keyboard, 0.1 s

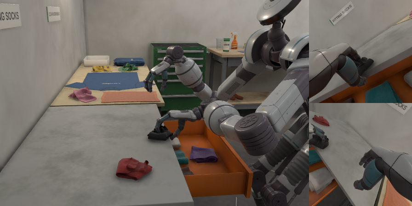R 13 440 1673, -12 99 -7, -83 -14 -53, 65, tips 21 15 153, 30 101 154, 6 101 155. L 61 580 1341, -52 85 -7, 85 52 11, 62, tips 22 -17 153, 30 -97 154, 6 -102 154. Base. Camera 1394, 0 30 95, 100 -1 0

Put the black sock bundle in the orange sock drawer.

R> x1 L> d2 r1 j1 x7 thumb 0 -1 0
